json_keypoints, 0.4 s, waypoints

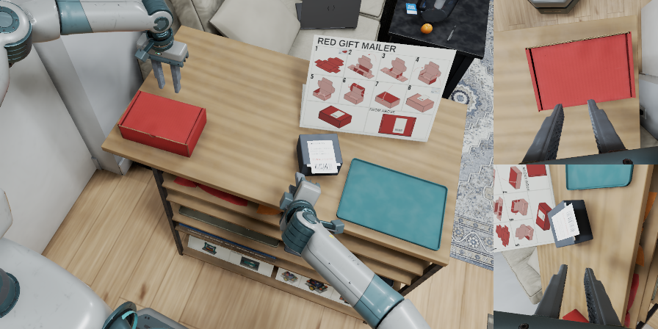R 623 -278 1024, 75 28 -61, -65 8 -76, 28. L 751 187 1038, 0 0 -100, -14 99 0, 40. Base. Camera 66 -375 2003, 48 21 -85, 44 -90 3
{"right": {"points": [534.0, -311.6, 1097.2, 638.9, -280.4, 1042.6, 607.9, -276.4, 1006.2]}, "left": {"points": [750.8, 187.0, 1158.0, 747.2, 216.3, 1038.0, 755.4, 157.3, 1038.1]}, "base": [0.0, 0.0, 0.000]}

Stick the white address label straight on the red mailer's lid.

{"right": {"points": [552.4, -416.8, 1076.8, 657.9, -364.2, 1042.7, 636.3, -374.8, 997.7]}, "left": {"points": [750.9, 187.0, 1157.6, 747.3, 216.4, 1037.6, 755.4, 157.5, 1037.6]}, "base": [-0.1, 0.0, -0.001]}
